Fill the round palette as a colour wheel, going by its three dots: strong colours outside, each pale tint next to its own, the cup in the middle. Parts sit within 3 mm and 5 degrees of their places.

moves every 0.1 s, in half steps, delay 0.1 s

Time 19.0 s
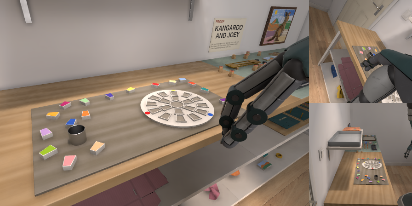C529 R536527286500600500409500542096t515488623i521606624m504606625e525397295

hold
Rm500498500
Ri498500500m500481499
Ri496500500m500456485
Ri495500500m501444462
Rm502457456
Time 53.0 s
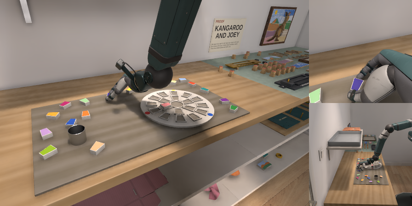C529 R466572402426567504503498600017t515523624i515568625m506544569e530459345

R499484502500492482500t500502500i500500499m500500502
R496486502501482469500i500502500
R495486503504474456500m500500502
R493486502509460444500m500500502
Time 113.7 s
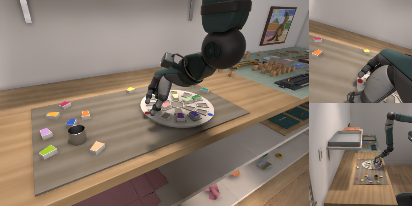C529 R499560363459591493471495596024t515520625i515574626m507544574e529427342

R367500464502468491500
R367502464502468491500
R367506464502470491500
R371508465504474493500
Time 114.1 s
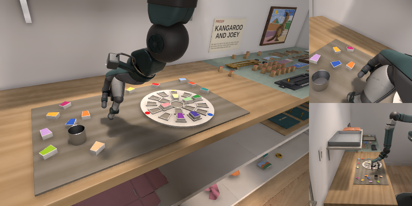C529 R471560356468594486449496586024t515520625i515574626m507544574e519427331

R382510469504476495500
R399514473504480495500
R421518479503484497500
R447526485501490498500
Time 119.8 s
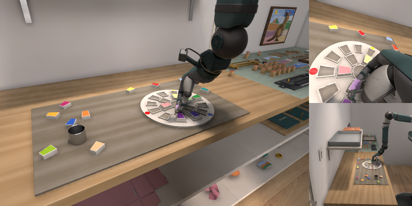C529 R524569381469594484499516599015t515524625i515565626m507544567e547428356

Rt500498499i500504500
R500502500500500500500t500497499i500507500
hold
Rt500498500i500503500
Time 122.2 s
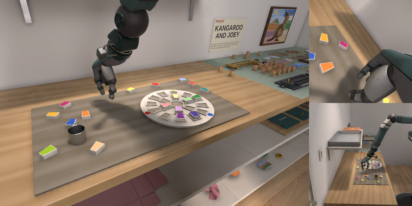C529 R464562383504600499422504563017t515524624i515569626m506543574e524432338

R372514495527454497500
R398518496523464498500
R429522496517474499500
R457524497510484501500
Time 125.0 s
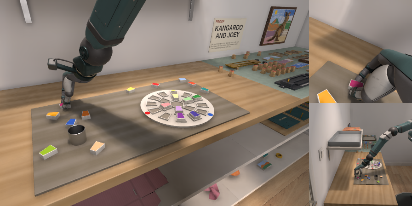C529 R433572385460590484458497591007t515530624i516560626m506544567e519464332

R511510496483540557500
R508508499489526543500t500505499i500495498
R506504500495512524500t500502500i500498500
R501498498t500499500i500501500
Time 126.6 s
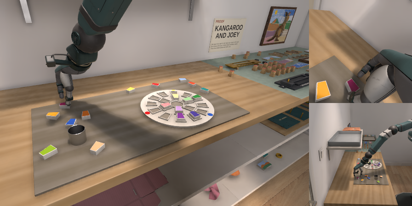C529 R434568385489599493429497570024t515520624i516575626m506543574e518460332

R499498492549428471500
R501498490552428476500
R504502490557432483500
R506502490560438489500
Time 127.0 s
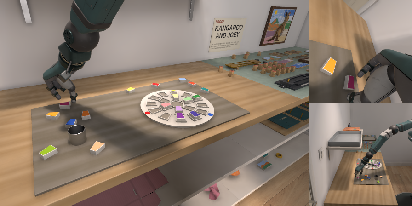C529 R435568385504596528403496524024t515520624i516575626m506543574e517459330

R508504491555450495500
R507504492548462499500
R504506495536476502500
R503504497523486501500
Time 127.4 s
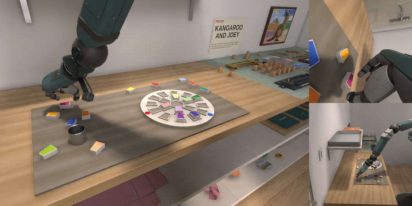C529 R436568384491579561401497490024t515520624i516575626m506543574e515456328

R501502498510494501500
hold
R502500501500500500500
hold
R499500502
R490504499500498500500
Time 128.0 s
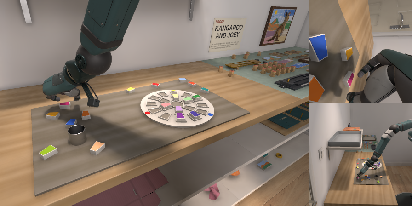C529 R436568384488574566401497485024t515520624i516575626m506543574e515457328

R483508496
R487516497
R496520499t500505500i500494499
R500514500
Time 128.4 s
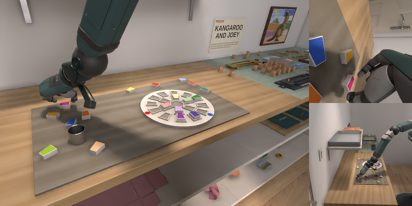C529 R433570384488574566401498484024t515520624i516575626m506543574e515460327

R500508500
Rt499504500i499496500
R500502500
Rt500503500i500497500
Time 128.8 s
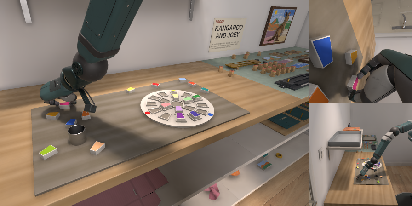C529 R433572384488574566401497484016t515525624i516569625m506543574e515463327

Rt500501500i500498500
R499500502490506499500t501504499i501496499m500500497
R497498503476516497500
R498496506456532499500t501506499i501494499m500500497
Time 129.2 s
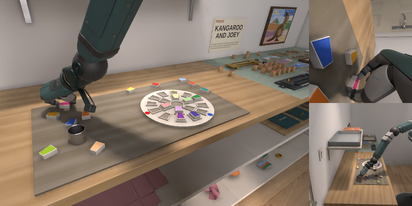C529 R433572384489576564401497486015t515526624i515568625m506543574e515463327

R496496510441548501500m500500497
R498496511437560506500m500500497
R499498510439566513500m500500497
R501498508445570521500m500500497
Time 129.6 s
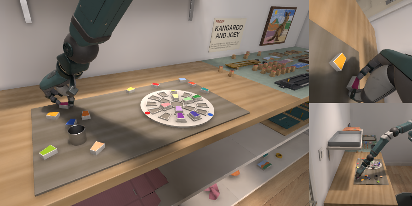C529 R433572385503594533402497518014t515526624i515568625m507543569e517465328

R503502508449572525500
R506502508454572532500
R508504507459570538500
R509504505463568545500
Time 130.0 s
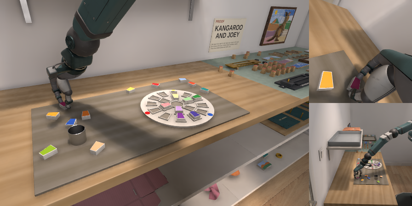C529 R433572385492600496425497566014t515526624i515568625m507543567e519468330

R512506505465566552500
R513508501470562562500
R513510498475552566500
R510510498484536555500
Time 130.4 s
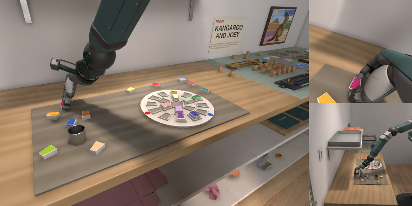C529 R434573385452586485465497594014t515526624i515568625m507543567e519464332

R507506498491522537500t500504499i500496499
R503502500496510520500t500501500i500499500
R500498500t500499500i500501500
R500488500t500497500i500503500
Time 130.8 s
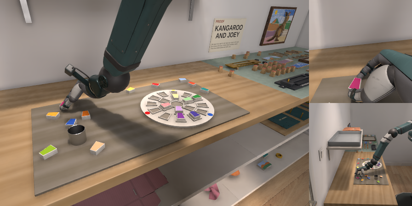C529 R434573385427567489484498599014t516526624i515568625m507543566e520469332

R500478500t500499500i500501500
R500472500504496493500
R499474502504492483500m500500503
R496478502508484470500m500500505
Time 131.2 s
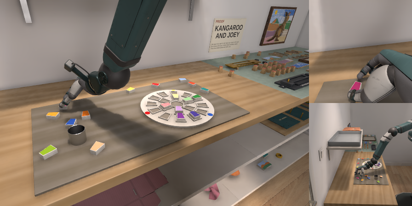C529 R434569385427568489483497599017t516524624i515570626m507543566e520464333

R494480500511474457500m500500506
R492482501518460446500m500500505
R492482501524448442500m500500502
R493486499532438445500m500500502
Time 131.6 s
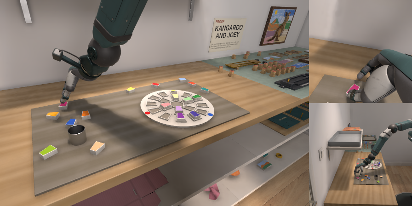C529 R434566385452587485464497593017t516524624i515569626m507543572e518456333

R494490498536432449500
R495494493541428456500
R498496493543428463500
R499498492547428470500
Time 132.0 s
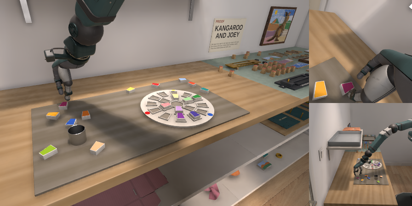C529 R434564385492600497424496565017t516524624i515569626m507543574e517456332

R501500490552430476500
R504506490557432483500
R506510490560438489500
R508510491556450496500
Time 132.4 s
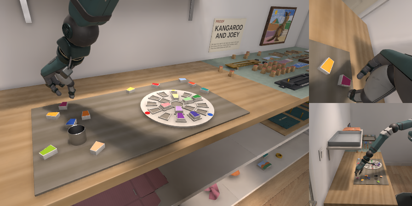C529 R435564385503594533402497519017t516524624i515569626m507543574e516454330

R507512492548462499500
R505518494536476502500
R503520497523486501500
R501512498511494502500
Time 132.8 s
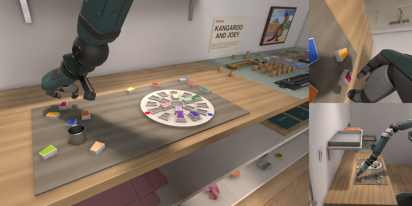C529 R436567384490577563401497488017t516524624i515569626m507543574e515455328

hold
R500500500500500500500
hold
hold
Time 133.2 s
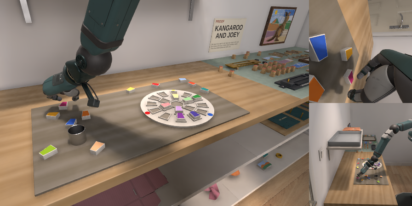C529 R436568384488574566401497485017t516524624i515569626m507543574e515457328

R489504498500498500500
R478510494
R483516496500498500500
R493518499t500505500i500494500
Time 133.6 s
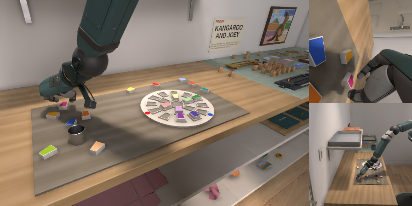C529 R433570384487574566401497484017t516524624i515569626m507543574e515459327

R498514499
R500508500t500505500i500494500
R500504500t499505500i500494500
Ri500494500
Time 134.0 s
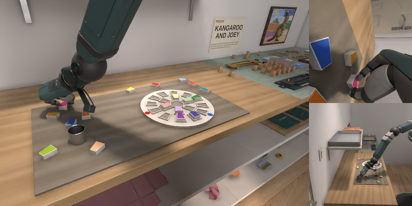C529 R432572384487574566401497484009t516529624i515564626m507543574e515463327

Rt500500499i500498500
R500500500496502499500t501504498i501495498m500500499
R499498504476516497500t501505498m500500497
R496496507454532498500t501507499i501494498
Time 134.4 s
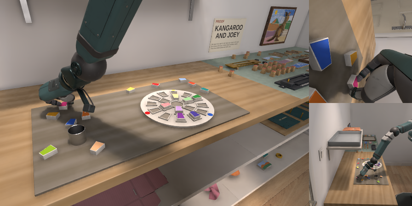C529 R432572384489576564401497486007t515530624i515561626m507543574e515464327

R496496510441548501500m500500497
R498496509437558506500m500500497
R499498507445558508500m500500497
R499496507457550510500
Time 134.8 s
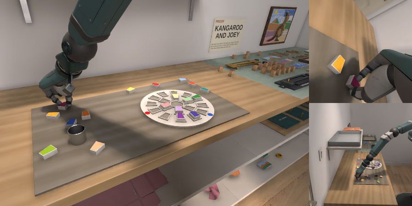C529 R432572384503596529403497522006t515531624i515561625m507543570e517466328

R500484506477530509500m500500497
R502470501
R511464499500502500500
R525468495
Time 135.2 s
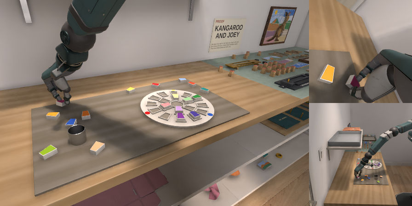C529 R433568384503599514409497540006t515531624i515561625m507543567e517464329

R551476494501500498500
R577482488504500498500
R605484483505500497500
R623488480505500497500
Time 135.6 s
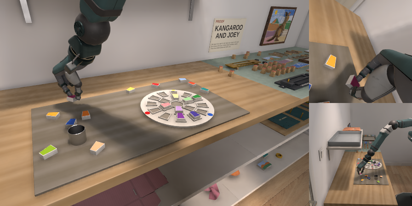C529 R445563382504599516409497540006t515531624i515561625m507543567e517447332

R635492479507502495500
R639494480507504495500
R639498480505504494500
R639502480505506494500
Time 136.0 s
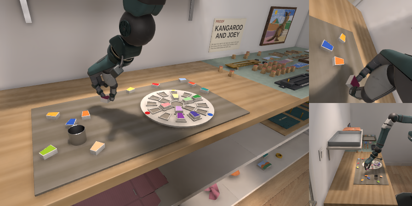C529 R473561378506598521409496542006t515531624i515561625m507543567e522430336

R639504480507508495500
R635506482507508495500
R617510485507508495500
R596514488504508495500
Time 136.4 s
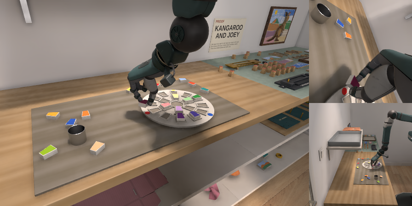C529 R500562373509596525411497546006t515531624i515561625m507543567e529424341

R568520492503506497500
R542522497
R521516500501502498500
hold
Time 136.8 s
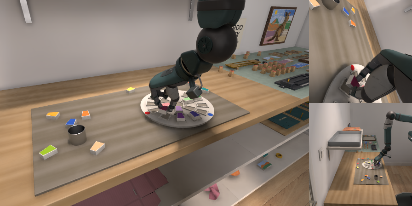C529 R512566372512596527413497549006t515531624i515561625m507543567e533426346

hold
hold
R502506504498502499500
R502512507
R500514506
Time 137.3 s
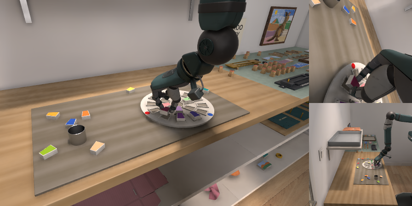C529 R513566372512596526413497550006t515531624i515561625m507543567e534427346

R499514504
R500512500
R500508500t501504499i501496499
R500504500t500501500i500499500
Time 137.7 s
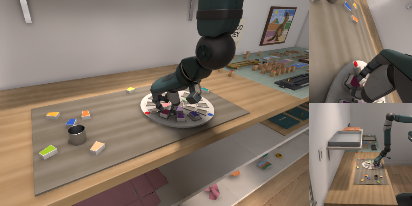C529 R513569373513596526414498550006t516531624i515561625m507543567e534430347

Rt500499500i500501500
Rt499497500i499503500
Rt500495500i500505500
Rt500493500i500507500m500500502
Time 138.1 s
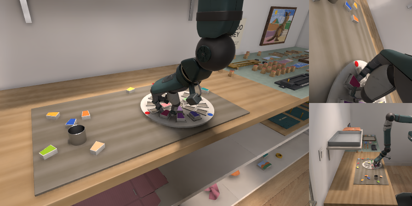C529 R513570373513596526414498550009t516529625i516562626m507543567e534431347

Rt500496500m500500505
hold
Rm499500505
Rm499500502
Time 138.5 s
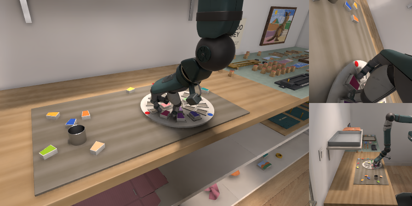C529 R513570373513596526414498550017t516524625i516569626m507543571e534431347

Rm499500502
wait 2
R500488500
R498476499
R491470495499500502500
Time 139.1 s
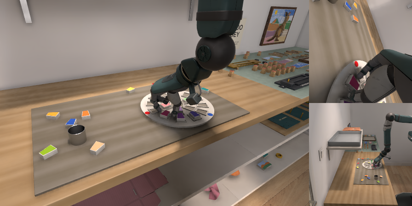C529 R513569373513596526414498550018t516524625i516570626m506543573e534430347

R481474486497500503500
R459478475493498505500
R441484462488498505500
R417488449485498508500
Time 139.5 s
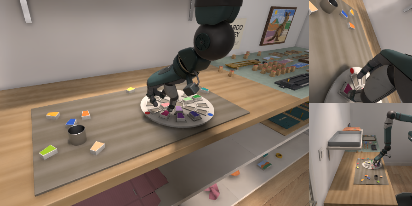C529 R509564370510597524413497550018t516524625i516570626m506543573e532424344

R401492437482498511500
R390494431482498511500
R387498429481500510500
R387500429481500510500
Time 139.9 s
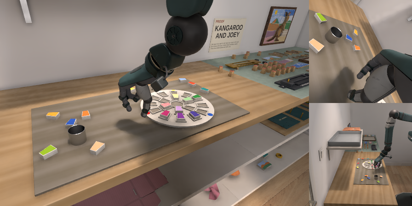C529 R489562358504599513413497549018t516524625i516570626m506543573e523422333

R389504427482502511500
R390506428482502511500
R393510431482504511500
R408512438485504511500
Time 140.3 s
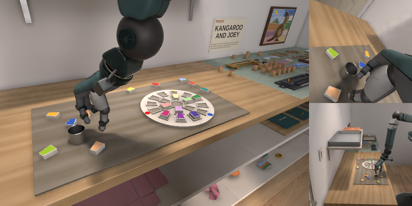C529 R466563343497600499414498550018t516524625i516570626m506543573e514425322

R427516450488504508500
R448518465492502506500
R469522478495502503500
R486516488497502503500
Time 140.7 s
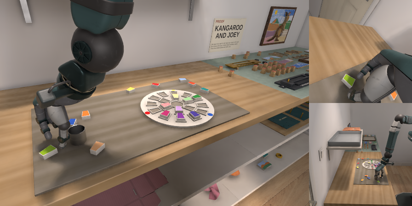C529 R450566333491599490415498553018t516524625i516570626m506543573e509432314

hold
hold
hold
R490504505
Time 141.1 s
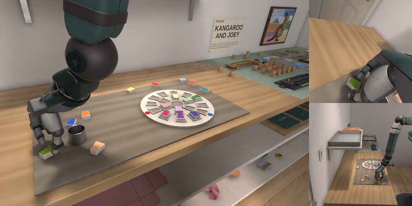C529 R448568331490599489415497553018t516524625i516570626m506543573e508434313

R481510510
R485516508
R496518505t499506500i499495500
R502516501
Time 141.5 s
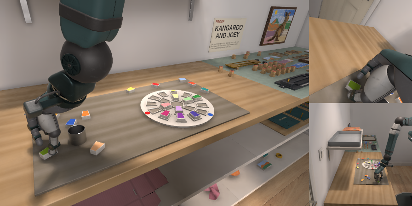C529 R445570332490599489415497553018t516524625i516570626m506543573e508437314

R500508500i500494500
R500504500t500505500i500494500
Rt500505500i500494500
Rt500505500i500493500m500500501
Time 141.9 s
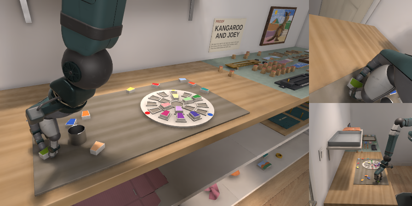C529 R445572333490599489415497553009t515530625i515564626m506543573e508440314

R500500500501498498500t501503499i501495499
R498500499510486495500t500505498i501493497m500500498
R498502496519470490500m500500497
R498500493533452486500i501495498
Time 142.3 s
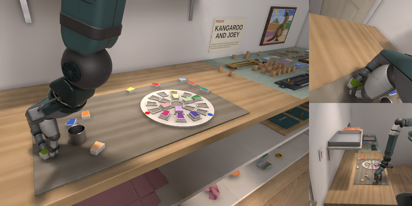C529 R445572333492599491413497550007t515530625i515561626m506543574e508439314

R499500492544438486500i501496499m500500497
R501502490552432489500
R502504489556432496500m500500497
R504506490563434504500
